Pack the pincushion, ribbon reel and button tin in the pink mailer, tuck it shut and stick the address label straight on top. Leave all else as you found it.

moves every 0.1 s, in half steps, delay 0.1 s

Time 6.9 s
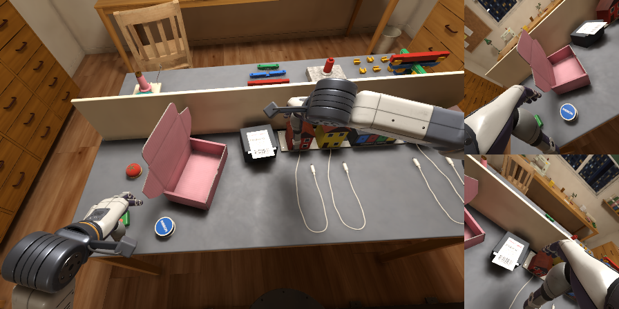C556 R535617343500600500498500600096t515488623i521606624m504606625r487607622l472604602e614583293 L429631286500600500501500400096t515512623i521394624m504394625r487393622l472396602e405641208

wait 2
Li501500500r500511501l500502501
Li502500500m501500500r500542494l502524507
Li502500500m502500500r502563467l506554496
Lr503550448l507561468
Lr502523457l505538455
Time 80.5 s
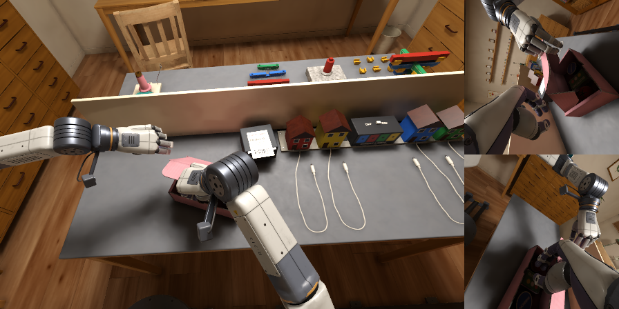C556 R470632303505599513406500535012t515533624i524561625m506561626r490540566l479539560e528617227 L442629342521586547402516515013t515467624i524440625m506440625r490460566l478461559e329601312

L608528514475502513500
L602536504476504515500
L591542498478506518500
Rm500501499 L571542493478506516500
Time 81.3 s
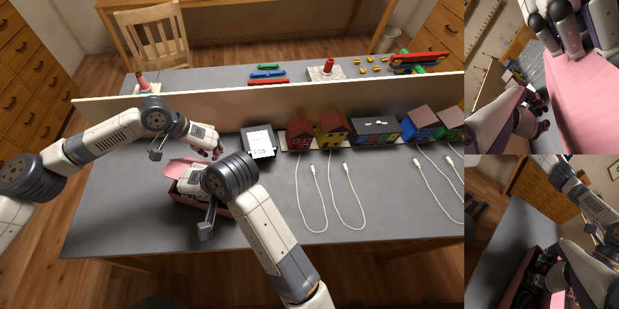C556 R470632303505599513406500535012t515533624i524561625m506561625r490540566l479539560e528617227 L474642342503599514401501517013t515467624i524440625m506440625r490460566l478461560e376607308

Rm500500501 L497512497
Rr499501500 L498504500
hold
hold
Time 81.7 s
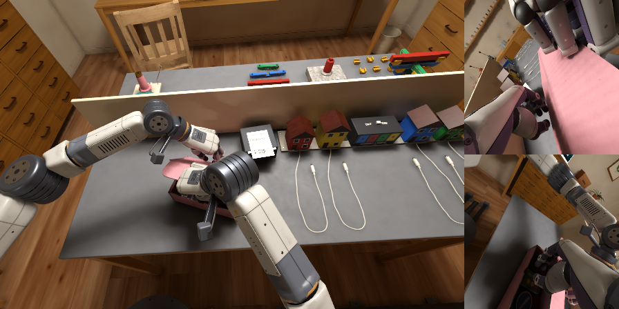C556 R470632303505599513406500535012t515533624i524561625m506561625r490540566l479539560e528617227 L473645341502599514402500517013t515467624i524440625m506440625r490460566l478461560e376609308

R504510499500498500500 L502504500
R507520495 L502506500500498500500
R506530493502498498500 L504510501e500494498
R503538495 L502512500i500499500e500498500
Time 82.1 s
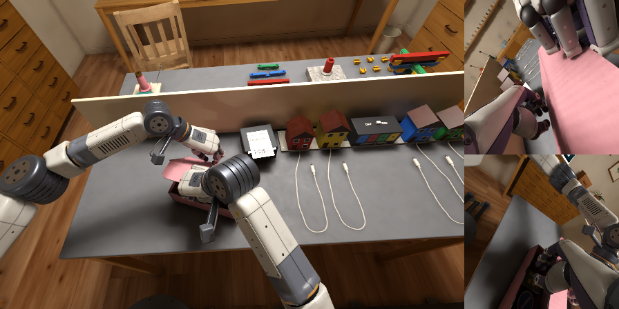C556 R471634302505599514406500534012t515533624i524561625m506561625r490541566l479539560e528618226 L474646341502599514401500517013t515467624i524440625m506440625r490460566l478461560e376609308

R502540498r500499500 L502514500
R504540501496502501500r501499500 L502514502
R503542505493502503500 L502514502
R505542505491502504500 L500512500i500497501
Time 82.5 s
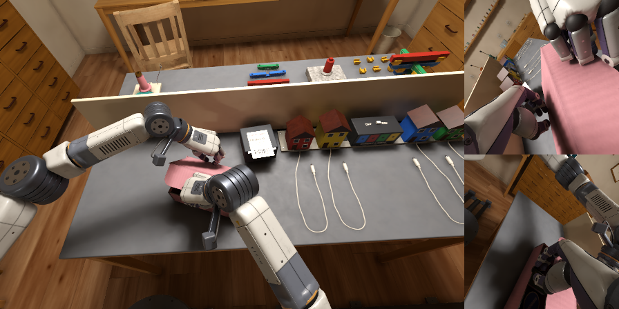C556 R470641301505599514406500533012t515533624i524561625m506561625r490540566l479539560e529621224 L474647341503599514401500516012t515467624i523441625m506440625r490460566l478461560e376609308

R505544507489500504500 L499510496
R505544507489500504500 L497508493
R505544507491502502500 L498508491
R505544507l499501500 L500508492i502497501
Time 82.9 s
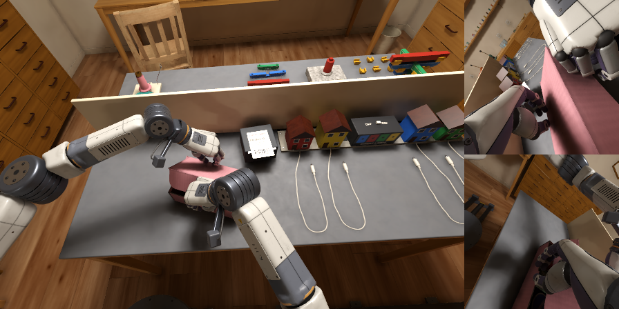C556 R471649301502600509405499532012t515533624i524561625m506561625r491540566l480538559e529624224 L473648340502599514401500516013t515467624i523439625m506440625r490460566l478461560e375609308

R505540507 L500508490
R505538507l499501501 L499508487i502498501
R505534505500502498500l499500501 L498508483
R503532505507502497500 L496510481
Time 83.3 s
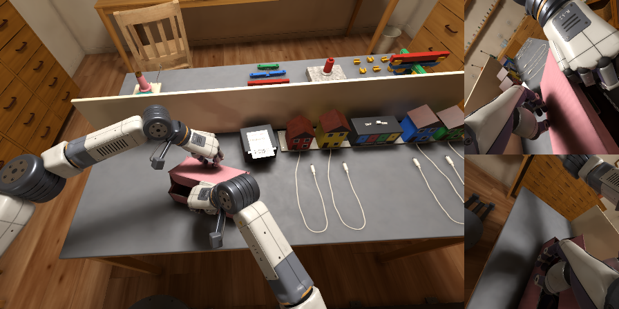C556 R471656302503600508405500533012t515533624i524561625m506561625r491540566l479539559e529627223 L473648339503599514401501515013t515467624i523439625m506440625r490460566l478461560e373609309

R503534503507502497500l499500501 L497514479i503499501
R503532503507502497500 L497516479
R502530500502502498500 L497518479
R500524498498502500500 L495518476
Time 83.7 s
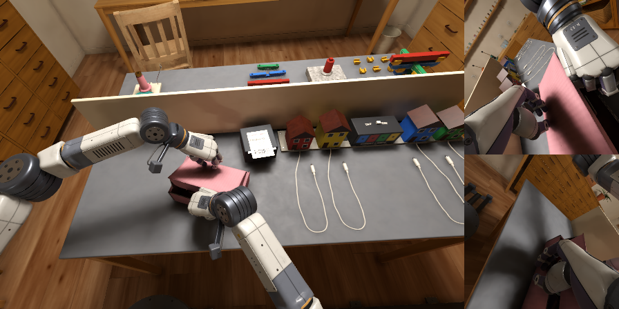C556 R470662301506598518405500532012t515533624i524561625m506561625r490540566l479539560e530630218 L472647336504599515401501515013t515467624i523439626m506440625r490460566l478461560e370609310

R499520494 L497520477i503499500
R498514491 L497522479i503499500
R497508487 L496526483
R497502485495502503500 L495526485
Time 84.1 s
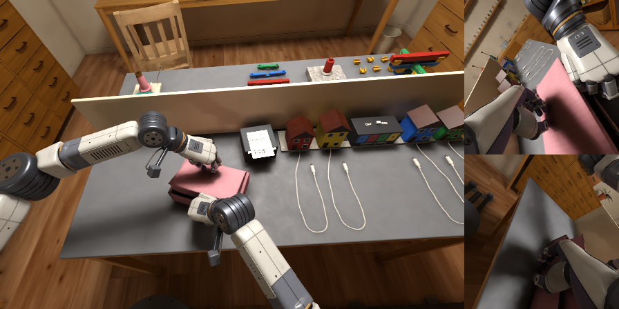C556 R470666298506598517405501533012t515533624i524561625m506561625r490540566l479539560e530631216 L472648334504599514401501515012t515467624i524441625m506440625r490460566l478461560e369609310

R497496487 L495528485
R496492489 L494526482
R496490489 L493524484i502496501
R496490489l500499500 L497520487
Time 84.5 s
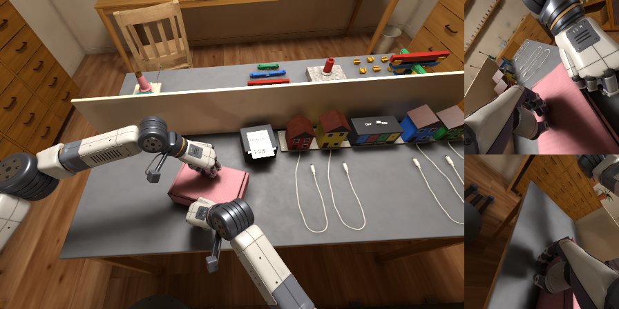C556 R469665295506599516406500533012t515533624i524561625m506561625r490540566l478539560e531630214 L471651331503599514401501516012t515467624i525441625m506440625r490460566l478461560e367610311

R496494489 L498514491i501496501
R498496491l501500500 L497512493
hold
Li500496502
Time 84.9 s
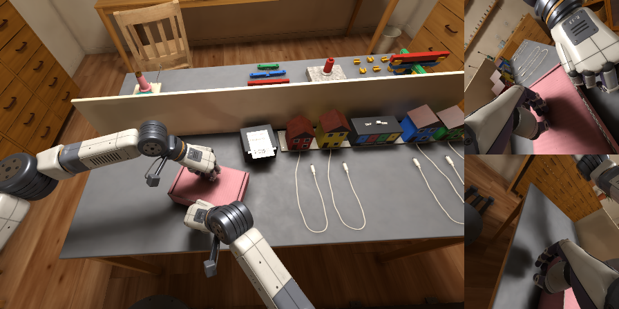C556 R468664293505599515406500533012t515533624i524561625m506561625r490540566l479539560e531630213 L470653330503599514401500516013t515467624i525440625m506440625r490460566l478461560e366611311

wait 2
R497488493t500493500i500506500m500506500 L500494500t500506500i500489501m500494500e502486498
R499476487502502502500i500507500e505484487 L500480500t500508500i501485500m500491500
R510468492507508508500m500505500 L502470500500496500500i500487500
R528466502511518513500 L500472500500490500500t500504500i499498499
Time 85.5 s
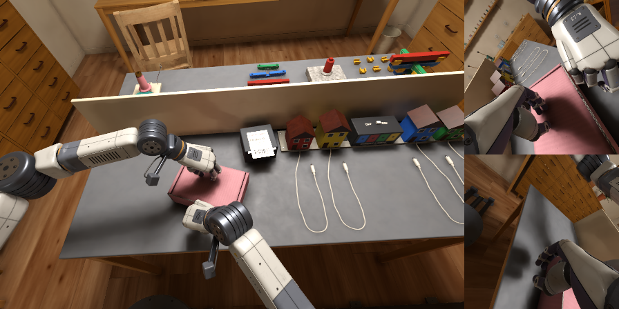C556 R468661292505599515406499534021t515529624i524565625m506565625r490540566l479539560e532628211 L470651330502599513401500517024t515472624i525431626m506435625r490460566l478461560e366609311

R549460517516528518500 L498480500498482498500i499504499
R569452532521534523500 L494486501497474497500
R583450541525538526500 L487488501497466497500
R590454547526540528500 L481486502495460497500
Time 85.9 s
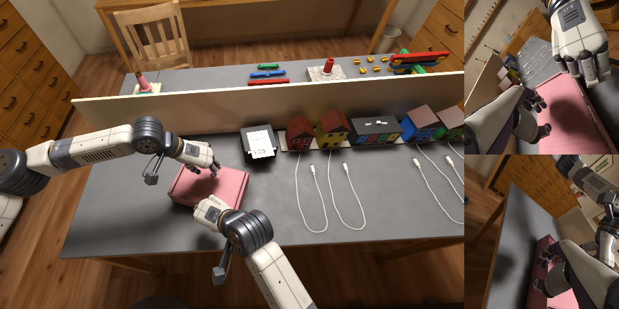C556 R477653295497596527414483549025t515527624i524568625m506567625r490540566l479539560e534626201 L469646330502599512400501504030t515475624i524430625m506431625r490460566l478461560e365605311

R590464555526542528500 L472486504495456497500
R588476563526542528500 L466486505495454497500
R585494570526540528500 L460488505495454497500
R582506576524538528500 L458488505495454497500e466460495
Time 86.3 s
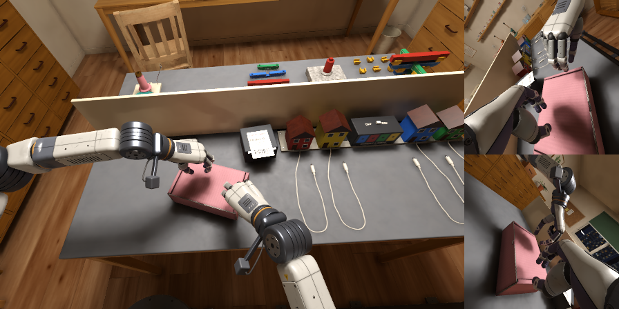C556 R495644307488588546438457566025t515527624i524568625m506567625r490540566l479539560e534626192 L464643330501600509404503474030t515476624i524430625m506431625r490460566l478461560e358599311

R577514579524536528500 L458490505495454497500
R574514580524538530500 L458492505495456497500
R565516578524538528500 L464494504494462499500
R550514571523534526500 L470494506494468499500
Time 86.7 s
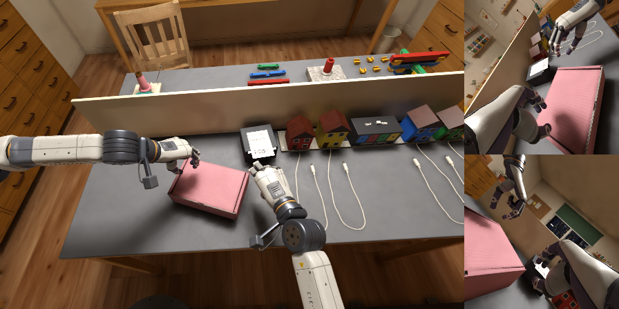C556 R512645323486575565468435569025t515527624i524568625m506567625r490540566l479539560e533632195 L455641331501600506417504444030t515476624i524430625m506431625r490460566l478461560e351592311

R528514558516524518500 L477496503496476499500
R507514541510514510500 L483498502498484500500
R497510524 L492500500500490500500
R497506512 L498500500
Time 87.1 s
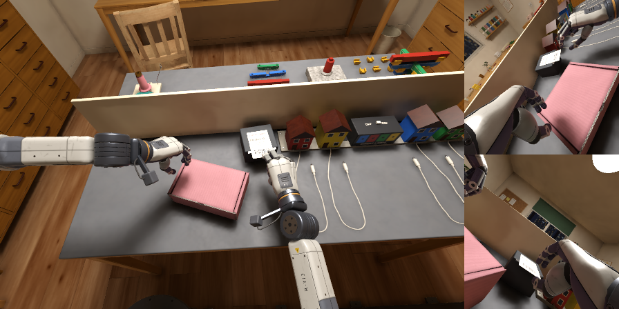C556 R520648336489565575490424564025t515527624i524568625m506567625r490540566l479539560e532637203 L450640332501600503429503430030t515476624i524430625m506431625r490460566l478461560e348589310

R499500504500502500500
hold
hold
hold
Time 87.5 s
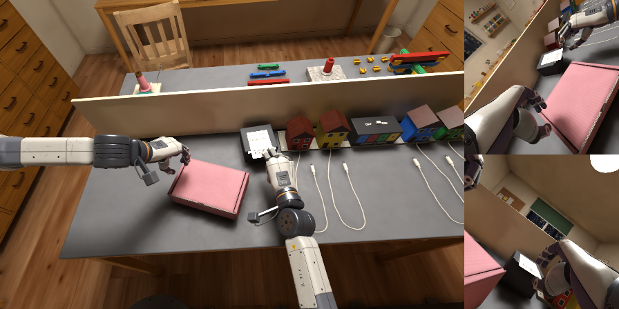C556 R519648337490564576492423564025t515527624i524568625m506567625r490540566l479539560e532636204 L450640332501600504431503428030t515476624i524430625m506431625r490460566l478461560e348589310

L500500500
hold
hold
R498500500
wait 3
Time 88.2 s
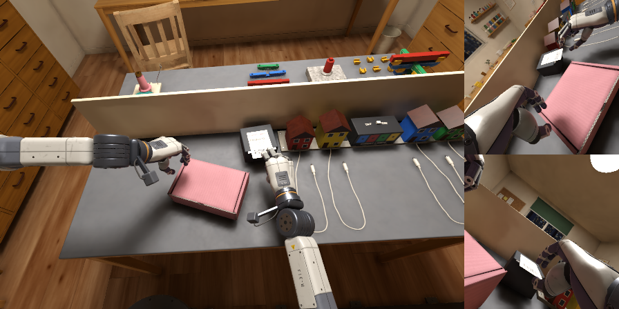C556 R519648337490564576492424564025t515527624i524568625m506567625r490540566l479539560e532636204 L450640332501600503430503428030t515476624i524430625m506431625r490460566l478461560e348589310

R499506512
R496512526
R492516535
R494516536t500504501i500495500m500495500
R495514534
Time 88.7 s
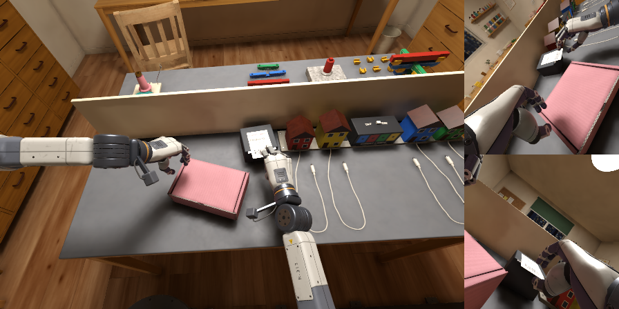C556 R518651343490564576492424564025t515527624i524567625m506567625r490540566l479539560e530639210 L450640332501600503430503428030t515476624i524430625m506431625r490460566l478461560e348589310

R495514530t500505500i500494500m500494500
R498508518t500506500i500494500m500494500
R501504506t500506500i500494500m500494500
R500500500i500494500m500494500
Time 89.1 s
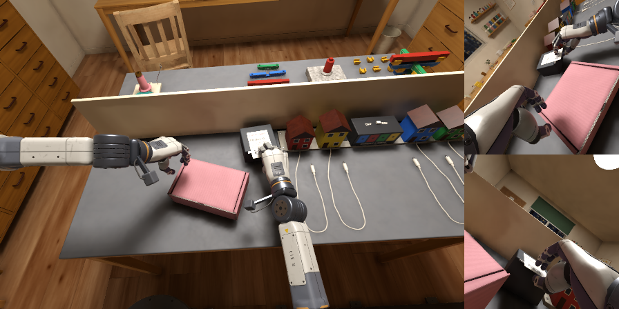C556 R518653348490565576492424564013t515532625i524561626m506560626r490540566l479539560e528642214 L450640332501600503430503428030t515476624i524430625m506431625r490460566l478461560e348589310

Rt499506500i500494500m500494500
Rt499506500i500494500m500494500
Rt500506499i500495499m500499499
R500502502500498500500t500506498m500496498l500500499
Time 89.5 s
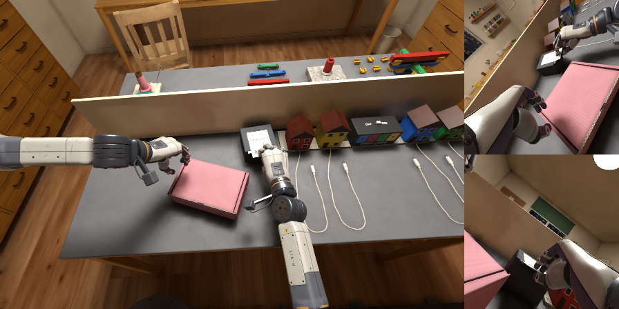C556 R518653347490564576492423564003t515537626i524554626m507555627r490540566l479539560e528642214 L450640332501600504430503428030t515476624i524430625m506431625r490460566l478461560e348589310

Rt501512495i498494497m499493496r500501498l500500498
Rt501517493i497491496m499491495r500500497l500500497
Rt502517493i497491496m499490495
R500504500t502515494i498490496r500500497l501500497
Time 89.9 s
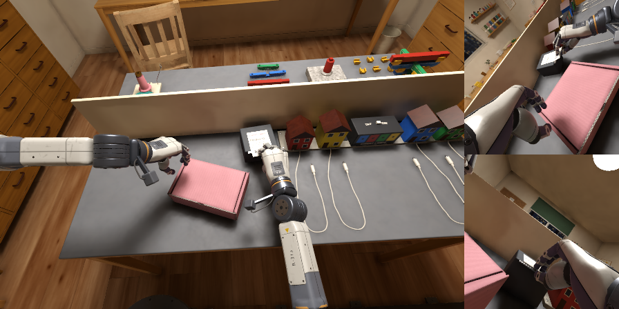C556 R517652348490564576491423563000t515540624i524553626m506554626r491540564l479539558e528643215 L450640332501600504430503428030t515476624i524430625m506431625r490460566l478461560e348589310

R500486502r500500497
R499466504l501501498
R499450504r499500497l500500498
R500444502l500500498
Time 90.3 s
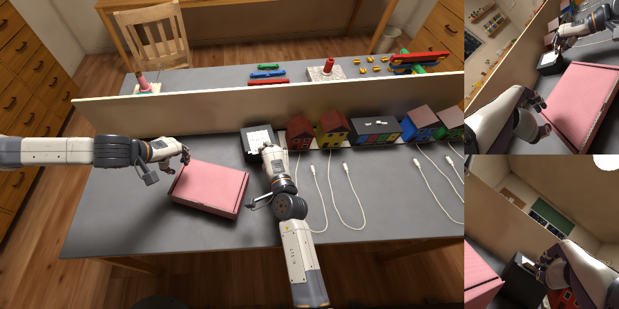C556 R517649349489564576491423564000t515541623i524552625m507552625r491540561l480539555e529640215 L450640332501600503430503428030t515476624i524430625m506431625r490460566l478461560e348589310

R502442502
R501444506r500501498l500501498
R498448508
R499450506e503446503
